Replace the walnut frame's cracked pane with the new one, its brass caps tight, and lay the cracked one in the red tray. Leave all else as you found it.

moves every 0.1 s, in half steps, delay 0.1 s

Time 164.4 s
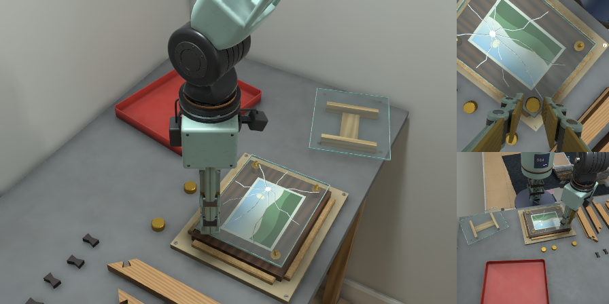C543 R496683409500600500488500401034e552501374

R502500500500582500500
R500500500500580500500
R500500500500582500500
R500500500500582500500
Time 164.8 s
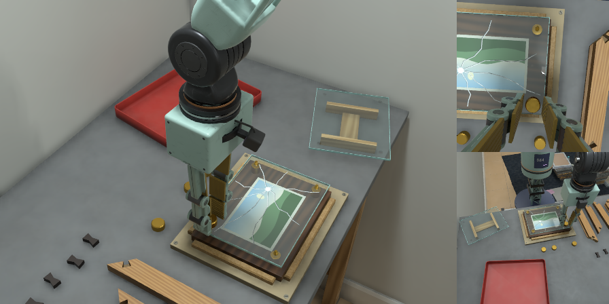C543 R496683409500600500433500426034e553501374

R500500500500582500500
R500500500500582500500
R500500500500582500500
R500500500500582500500
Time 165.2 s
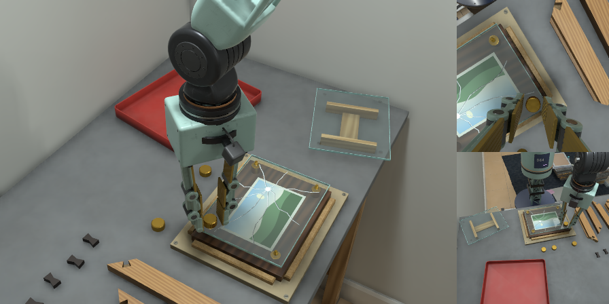C543 R496683409500600500402500479034e553501374

R500500500500582500500
R500500500500582500500
R500500500500582500500
R500500500500582500500
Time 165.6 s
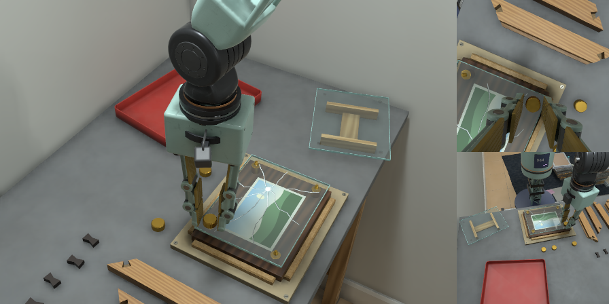C543 R496683409500600500408500539034e553501374

R500500500500582500500
R500500500500580500500
R500500500500580500500
R500500500500582500500
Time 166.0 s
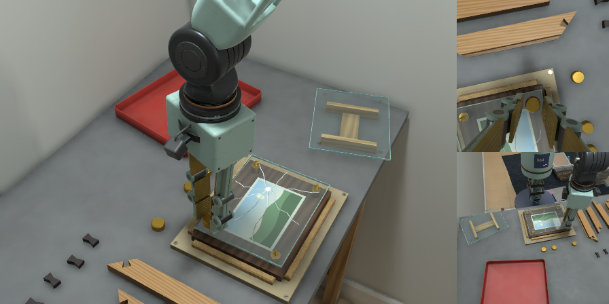C543 R496683409500600500447500585034e553501374

R500500500500582500500
R500500500500576500466
R500500500500548500500
hold
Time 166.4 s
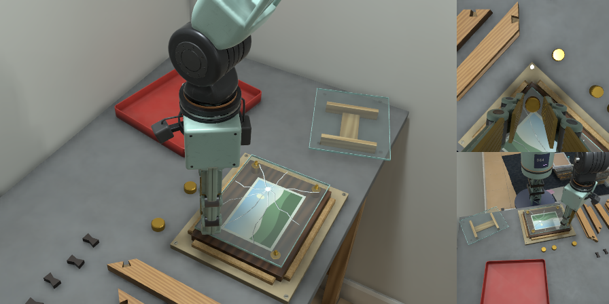C543 R496683409500600500502500600033e553501374

hold
hold
hold
hold
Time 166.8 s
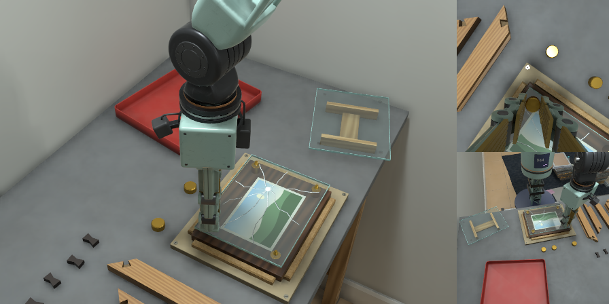C543 R496683409500600500504500600024e553501374

hold
R500500500500466500500
R500500500500432500500
R500500500500418500500
R500500500500418500500
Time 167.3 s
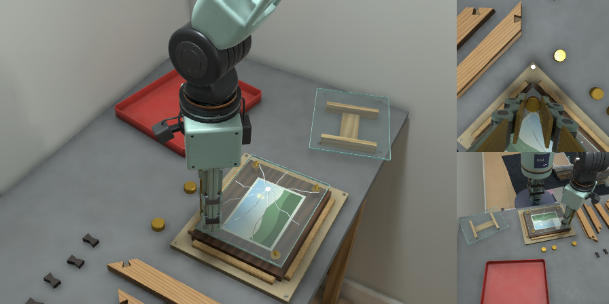C543 R496683409500600500472500596024e553501374

R500500500500418500500
R500500500500418500500
R500500500500418500500
R500500500500418500500
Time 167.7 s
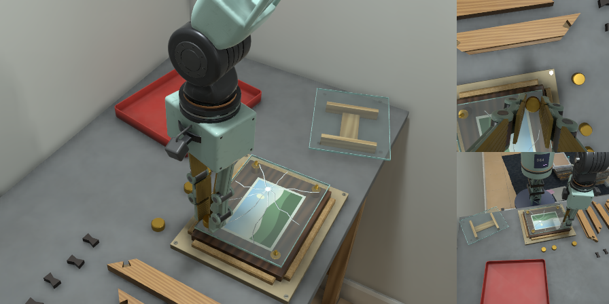C543 R496683409500600500427500568024e553501374

R500500500500418500500
R500500500500418500500
R500500498500418500500
R500500498500418500500
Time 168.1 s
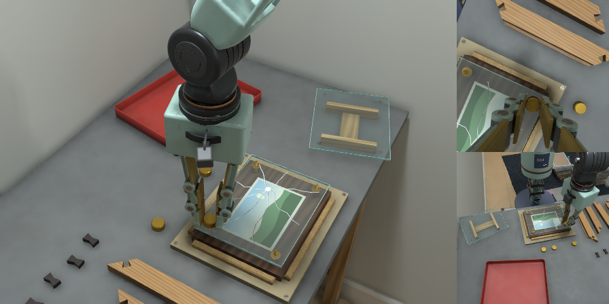C543 R496683409500600500400500505024e552501374

R500500500500418500500
R500500500500418500500
R500500500500418500500
R500500500500418500500
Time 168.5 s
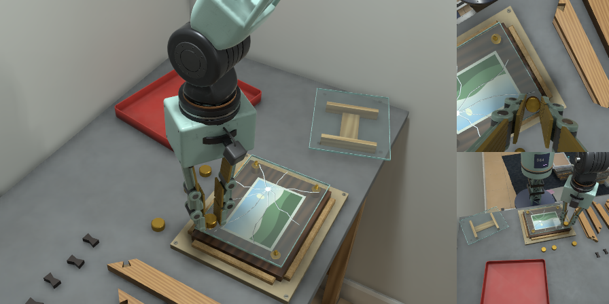C543 R496683409500600500415500447024e552501374

R500500500500418500500
R500500500500418500500
R500500500500418500500
R500500500500420500500
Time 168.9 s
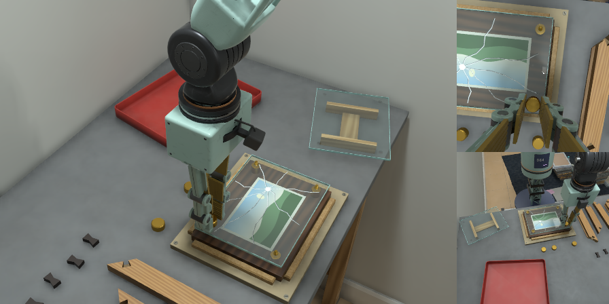C543 R496683409500600500462500408024e552501374

R500500500500418500500
R500500500500418500500
R500500500500418500500
R500500500500418500500
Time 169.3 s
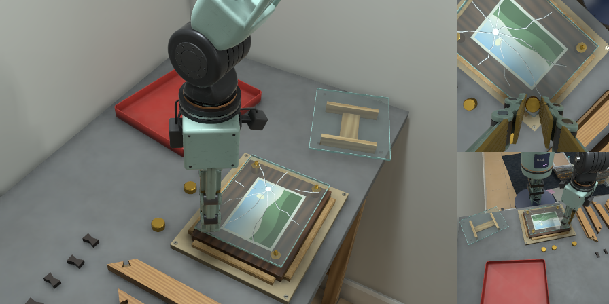C543 R496683409500600500522500402024e553501373

R500500500500418500500
R500500500500418500500
R500500500500418500500
R500500500500420500500
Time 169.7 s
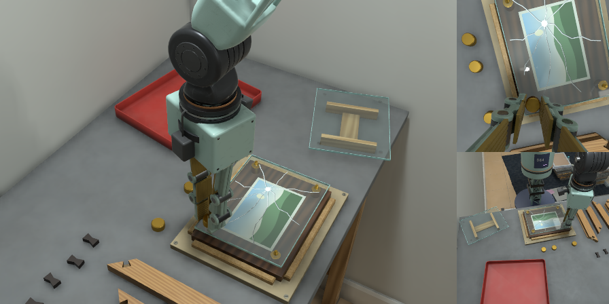C543 R496683409500600500569500428024e553501374

R500500500500420500500
R500500500500418498500
R500500500500418498500
R500500500500418500500
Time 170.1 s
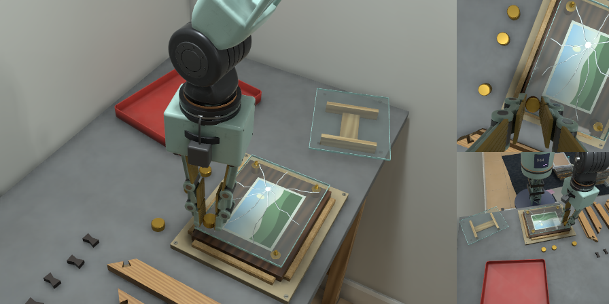C543 R496683409500600500599500488024e552501373

R500500500498418500500
R500500500500424500510
R500500500500452500509
hold
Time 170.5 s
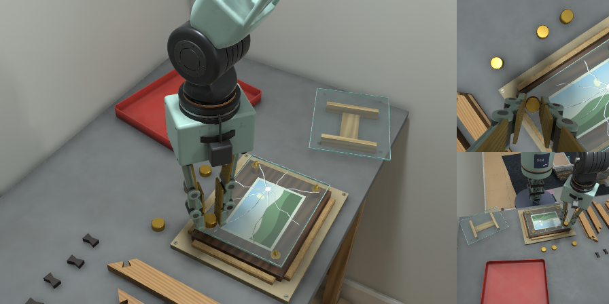C543 R496683409500600500590500544024e552501374

R500500502500498500500
hold
R500500500
hold
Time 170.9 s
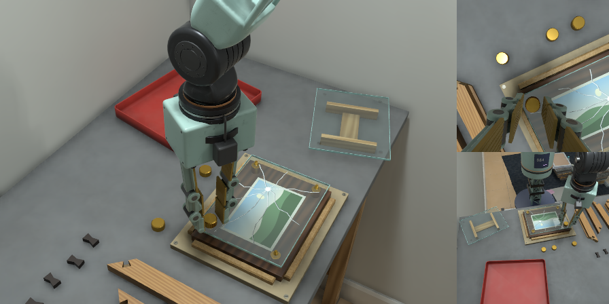C543 R496683409500600500589500546034e553501374

hold
R500500500500534500500
R500500500500568500500
R500500500500582500500
R500500500500584500500
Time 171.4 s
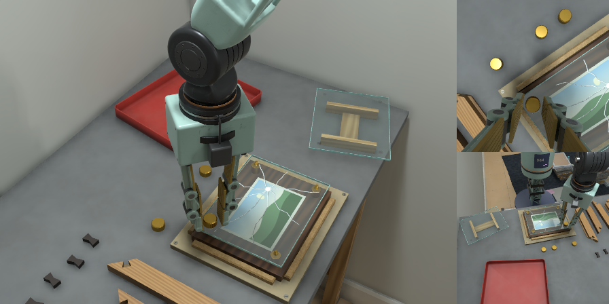C543 R496683409500600500599500516034e553501374

R500500500500582500500
R500500500500582500500
R500500500500582500500
R500500500500582500500
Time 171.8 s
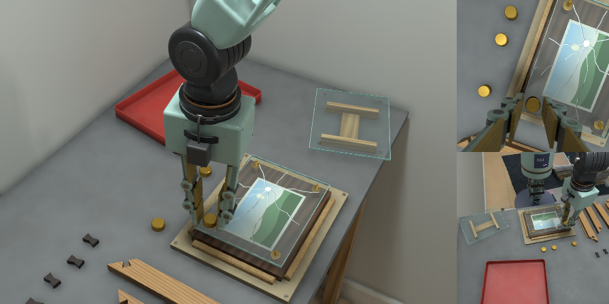C543 R496683409500600500590500455034e553501374

R500500500500582498500
R500500500500582498500
R500500500500582500500
R500500500500582500500
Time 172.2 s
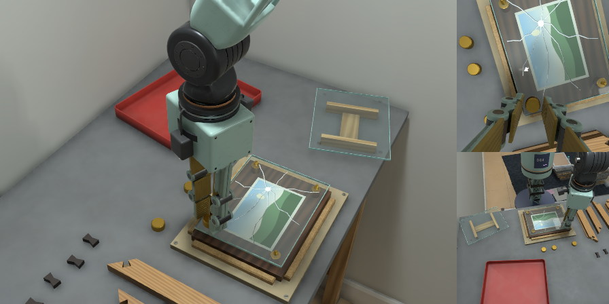C543 R496683409500600500547500412034e553501374

R500500500500582500500
R500500500500580500500
R500500500502582500500
R500500500500582500500
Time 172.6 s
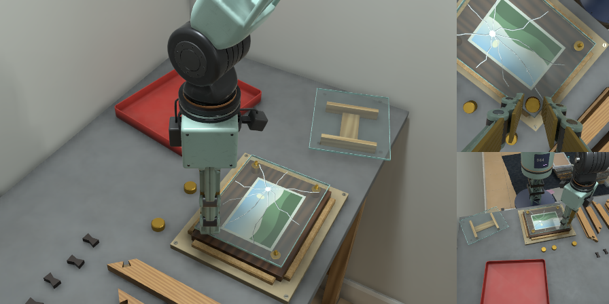C543 R496683409500600500496500400034e553501374

R500500500500582500500
R500500500500582500500
R500500500500582500500
R500500500500582500500
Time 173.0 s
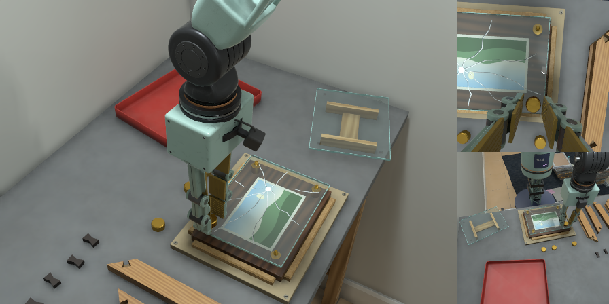C543 R496683409500600500432500426034e553501374

R500500500500582500500
R500500500500582500500
R500500500500582500500
R500500500500580500500
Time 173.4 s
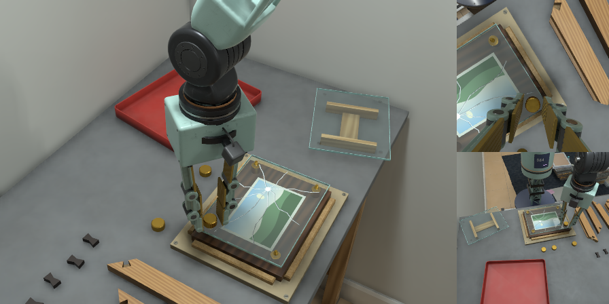C543 R496683409500600500402500479034e553501374

R500500500500580500500
R500500500500582500500
R500500500500582500500
R500500500500582500500
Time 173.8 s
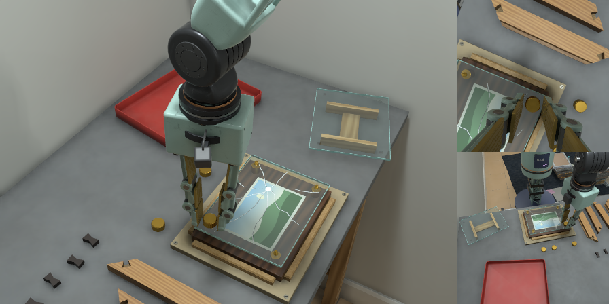C543 R496683409500600500408500539034e553501374

R500500500500582500500
R500500500500582500500
R500500500500582500500
R500500500500582500500
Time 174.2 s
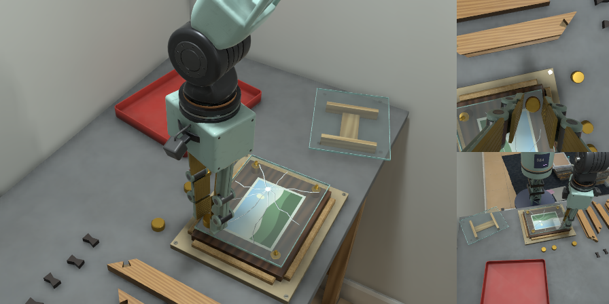C543 R496683409500600500447500585034e552501374

R500500500500582500500
R500500500500576500466
R500500500500548500500
hold
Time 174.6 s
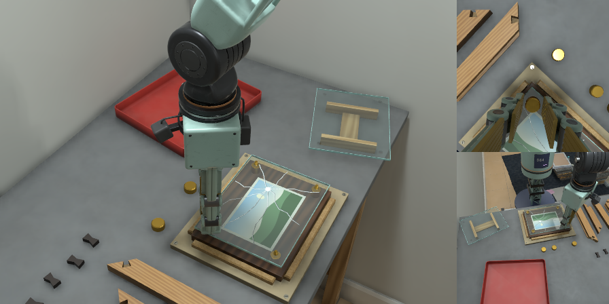C543 R496683409500600500502500600027e553501374

hold
hold
hold
R500500500500466500500
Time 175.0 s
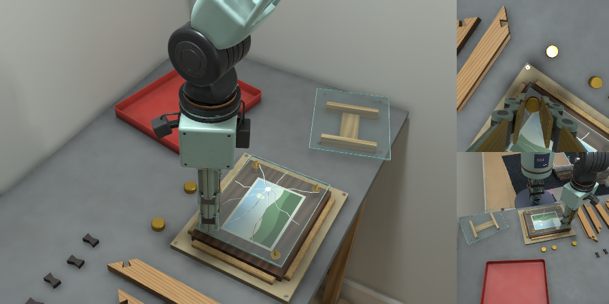C543 R496683409500600500504500600024e553501374

R500500500500432500500
R500500500500418500500
R500498500500418500500
R500498500500418500500
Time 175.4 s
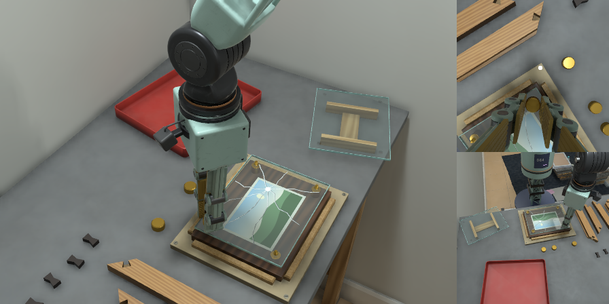C543 R496683409500600500451500587024e553501374

R500500500500418500500
R500500500500418500500
R500498500500418500500
R500498500500418500500
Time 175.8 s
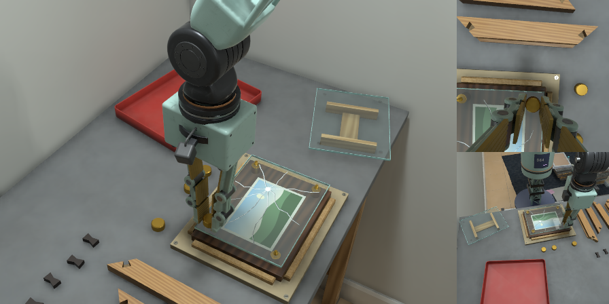C543 R496683409500600500413500550024e552501374

R500500500500418500500
R500500500500418500500
R500498500500418500500
R500498500500418500500
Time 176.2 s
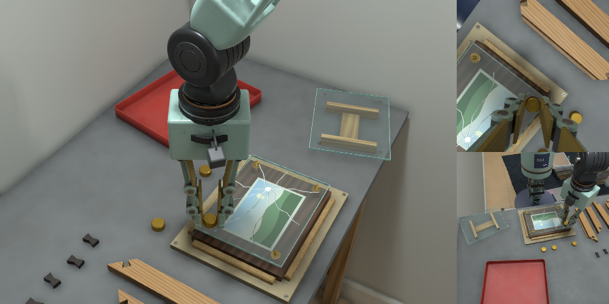C543 R496683409500600500402500483024e552501373

R500500500500418500500
R500500500500418500500
R500498500500418500500
R500498500500418500500
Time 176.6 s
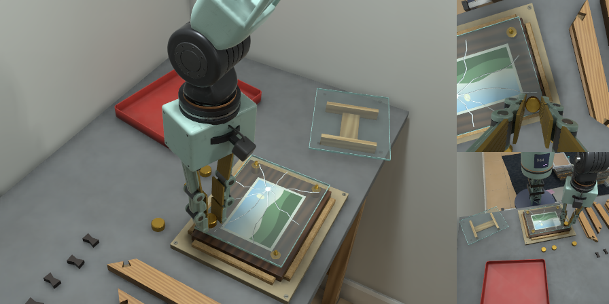C543 R496683409500600500430500429024e553501373

R500500500500418500500
R500498500500418500500
R500498500500418500500
R500498500500418500500
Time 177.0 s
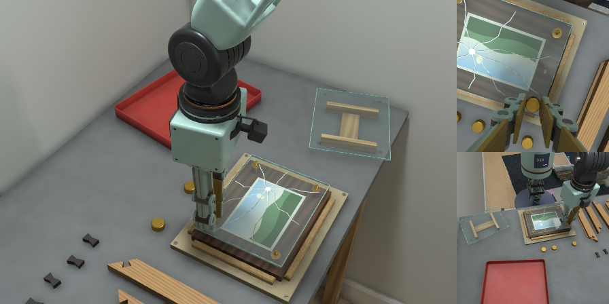C543 R496683409500600500484500401024e553501373

R500500500500418500500
R500498500500418500500
R500498500500418498500
R500498500500418498500
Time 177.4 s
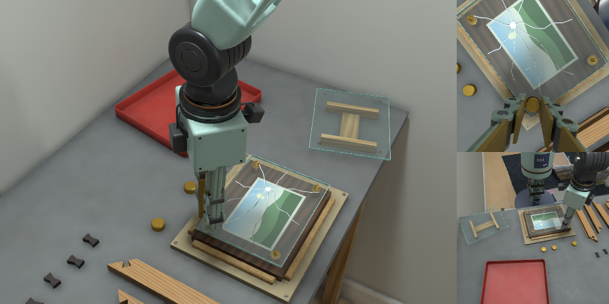C543 R496683409500600500544500410024e552501373

R500500500500418500500
R500498500498418500500
R500498500498418500500
R500500500500418500500
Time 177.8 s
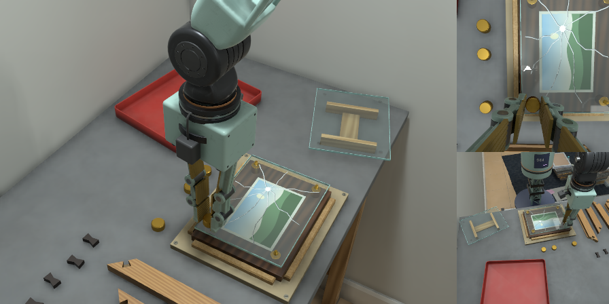C543 R496683409500600500584500445024e553501374

R500500500500418500500
R500500500500420500500
R500498500500418500500
R500500500500418500500
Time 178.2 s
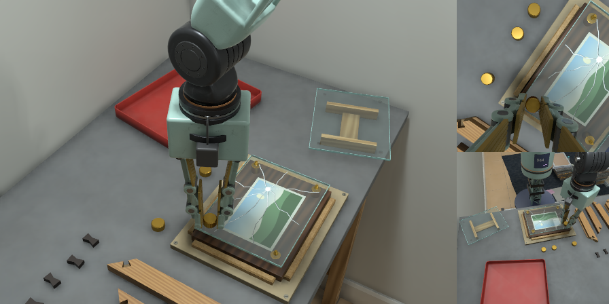C543 R496683409500600500599500511024e553501374

R500500500500424500510
R500500500500452500509
hold
hold
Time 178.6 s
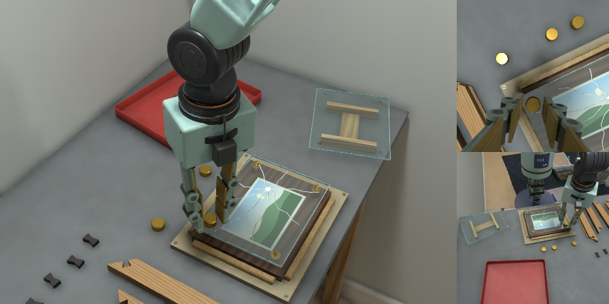C543 R496683409500600500588500547034e553501373

hold
hold
R500500500500534500500
R500500500500568500500
R500500500500582500500
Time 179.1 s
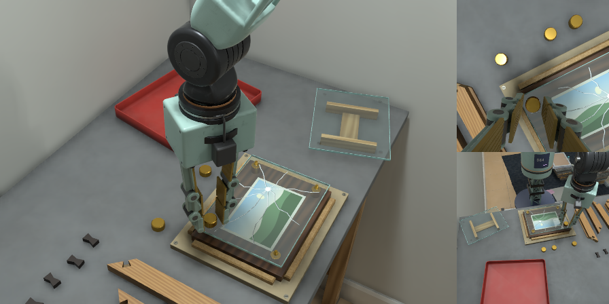C543 R496683409500600500595500531034e553501374

R500500500500582500500
R500500500500582500500
R500500500500582500500
R500498500500582500500
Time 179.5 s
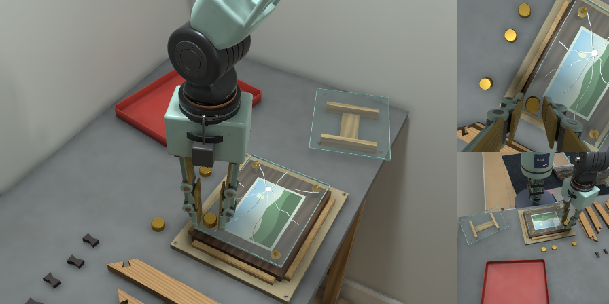C543 R496683409500600500595500470034e553501374

R500500500500582500500
R500500500500582500500
R500500500500582500500
R500500500500582500500
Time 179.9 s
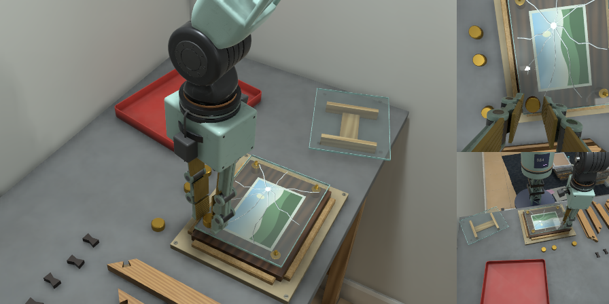C543 R496683409500600500560500420034e553501374

R500500500500582500500
R500500500500582498500
R502500500500582498500
R500500500500582500500
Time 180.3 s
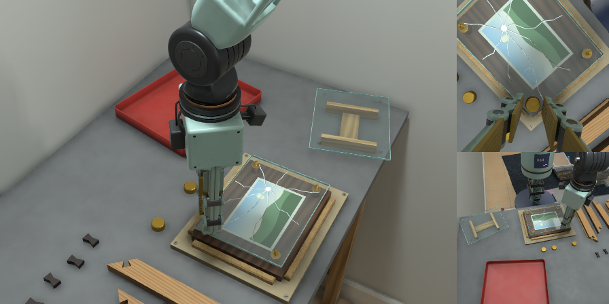C543 R496682409500600500503500400034e553501374

R500500500500580500500
R500500500500580500500
R500500500500582500500
R500500500500582500500
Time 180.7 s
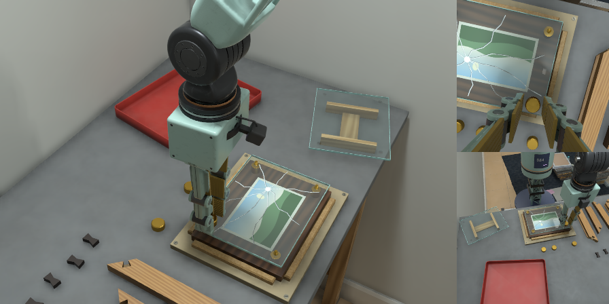C543 R496683409500600500445500416034e553501374

R500500500500582500500
R500500500500582500500
R500500500500582500500
R500500500500582500500
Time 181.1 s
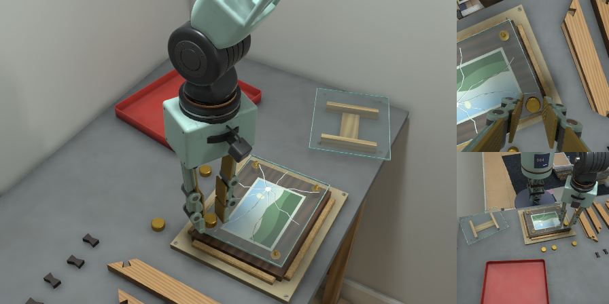C543 R497683409500600500407500464034e553501374

R500500500500582500500
R500500500500582500500
R500500500500582500500
R500500500500582500500
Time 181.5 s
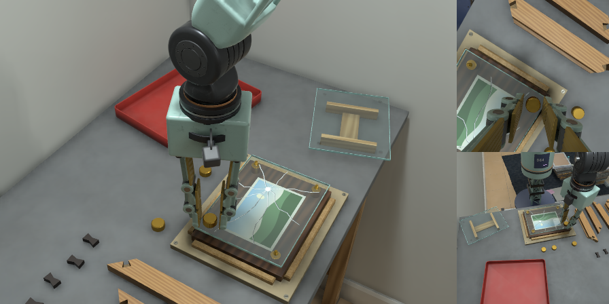C543 R496683409500600500403500525034e553501374

R500500500500582500500
R500500500500580500500
R500500500500582498500
R500500500500582498500
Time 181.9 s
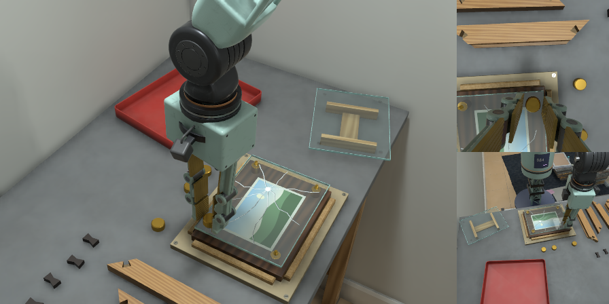C543 R496683409500600500429500571034e553501374

R498500500502582500500
R500500500502582500500
R500500500500576500466
R500500500500548500500
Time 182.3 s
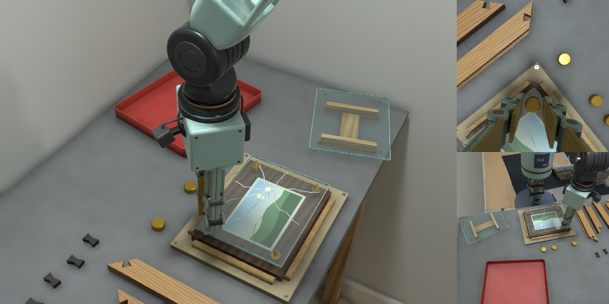C543 R496683409500600500490500600034e553501373

hold
hold
hold
hold
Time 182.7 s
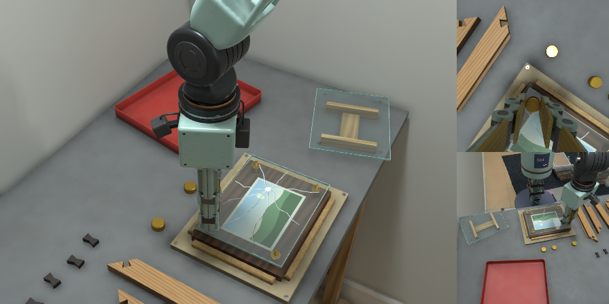C543 R496683409500600500504500600024e552501373

R500500500500466500500
R500500500500432500500
R500500500500418500500
R500500500500418500500
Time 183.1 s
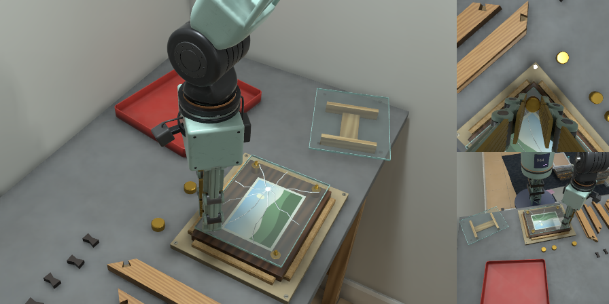C543 R496683409500600500465500594024e552501373

R500500500500418500500
R500500500498418500500
R500500500498418500500
R500500500500418500500
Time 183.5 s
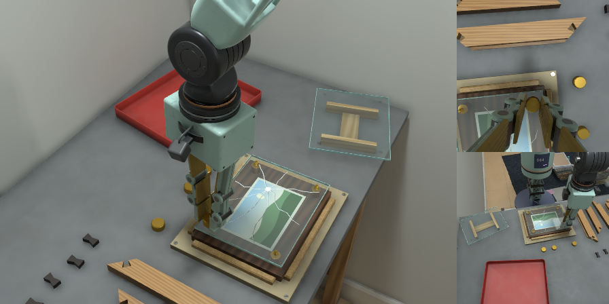C543 R496683409500600499417500556024e553501374

R500500500502418500500
R500500500500418500500
R500500500498418500500
R500500500500418500500
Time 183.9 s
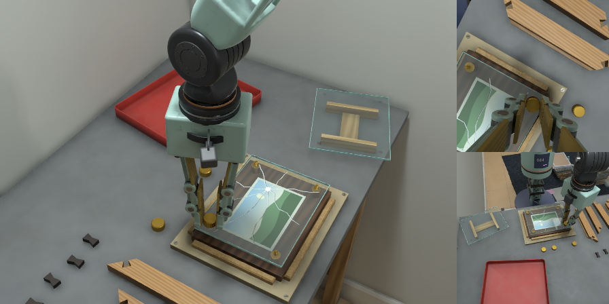C543 R496683409500600500400500506024e553501373

R500500500502418500500
R500500500502418500500
R500500500498418500500
R500498500498418500500
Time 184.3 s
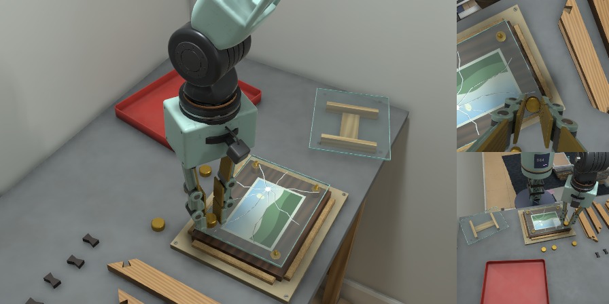C543 R496683409500600500419500441024e553501374

R500500500500418500500
R500500500502418500500
R500500500500418500500
R500498500500418500500
